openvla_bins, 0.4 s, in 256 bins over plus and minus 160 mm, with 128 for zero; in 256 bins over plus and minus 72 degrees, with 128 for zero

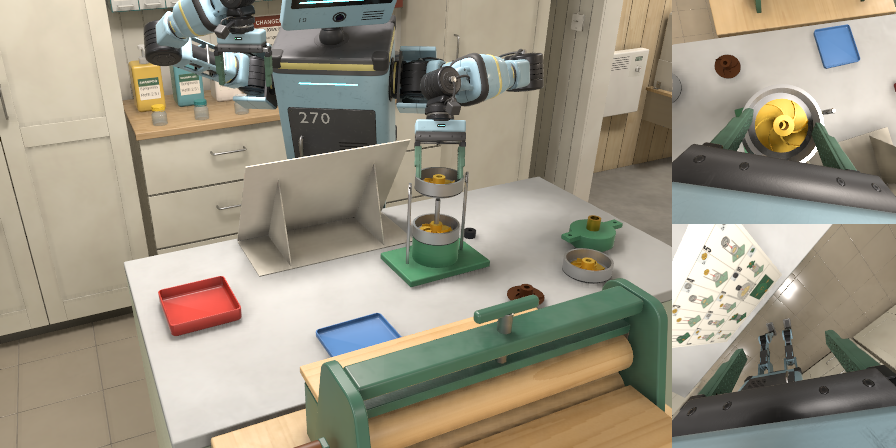R -226 -358 1599, 2 89 45, -98 -6 17, 110. L 235 -113 1460, -2 100 -6, -100 -2 5, 83. Base. Camera 794, -2 -89 -45

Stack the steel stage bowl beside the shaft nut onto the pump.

128 128 128 128 128 128 255 128 131 129 128 128 128 213 128 128 128
